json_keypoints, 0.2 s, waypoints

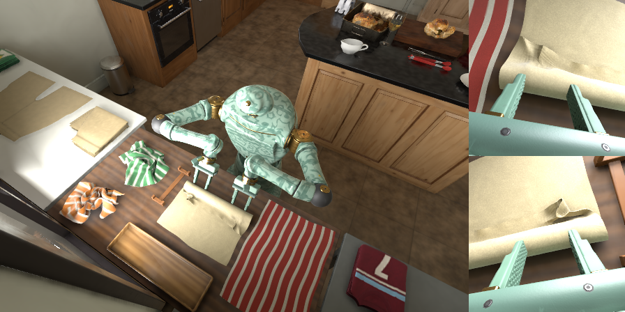R 538 -87 892, 57 0 -82, -2 -100 -1, 56. L 537 123 889, 57 0 -82, 0 -100 0, 56. Base. Camera 965 317 1920, -51 -27 -81, -49 87 2
{"right": {"points": [469.8, -87.2, 991.1, 538.6, -49.4, 892.8, 537.3, -125.6, 892.1]}, "left": {"points": [469.2, 123.3, 988.0, 537.4, 85.5, 889.2, 537.5, 161.4, 889.4]}, "base": [0.0, 0.0, 0.000]}

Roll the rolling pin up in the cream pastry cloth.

{"right": {"points": [458.3, -88.0, 973.2, 540.6, -48.7, 885.8, 540.0, -127.8, 885.5]}, "left": {"points": [455.9, 109.2, 969.2, 538.7, 70.1, 882.2, 538.8, 149.1, 882.7]}, "base": [0.0, 0.2, -0.001]}
